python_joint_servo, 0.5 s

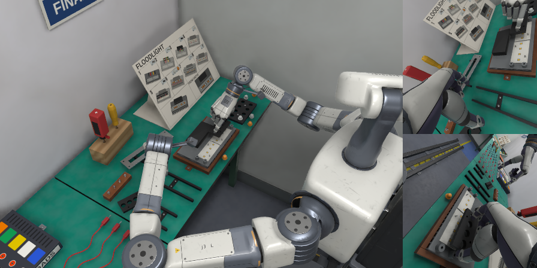R joints 46 28 -28 87 77 -93 -69, 581 -156 79, 21 4 -98, -16 99 1, 50, tips 15 1 124, 15 88 125, 6 44 68, -10 41 60, -22 41 54. L joints 82 52 -80 106 74 -59 21, 579 167 143, 0 0 -100, -82 57 0, 55, tips 15 1 125, 15 -95 126, 6 -44 74, -10 -40 66, -22 -39 60. Torso joints 619. Base. Camera -15 653 1068, 45 -52 -72, -75 -66 0
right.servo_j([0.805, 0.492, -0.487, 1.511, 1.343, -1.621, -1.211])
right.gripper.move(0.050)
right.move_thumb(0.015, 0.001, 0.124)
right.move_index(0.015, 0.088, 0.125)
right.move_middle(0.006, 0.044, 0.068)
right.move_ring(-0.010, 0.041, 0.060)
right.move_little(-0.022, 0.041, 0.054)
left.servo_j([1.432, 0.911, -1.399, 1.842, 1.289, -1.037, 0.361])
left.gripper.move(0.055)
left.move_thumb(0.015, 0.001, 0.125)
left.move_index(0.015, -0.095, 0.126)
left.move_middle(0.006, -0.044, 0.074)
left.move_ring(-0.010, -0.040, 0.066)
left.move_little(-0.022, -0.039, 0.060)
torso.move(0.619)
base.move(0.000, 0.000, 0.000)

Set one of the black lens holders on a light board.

right.servo_j([0.763, 0.506, -0.484, 1.540, 1.348, -1.609, -1.218])
right.gripper.move(0.035)
right.move_thumb(0.015, 0.006, 0.124)
right.move_index(0.015, 0.082, 0.125)
right.move_middle(0.006, 0.044, 0.067)
right.move_little(-0.021, 0.040, 0.054)
left.servo_j([1.433, 0.910, -1.399, 1.842, 1.288, -1.038, 0.361])
left.move_index(0.015, -0.094, 0.126)
left.move_little(-0.021, -0.039, 0.060)
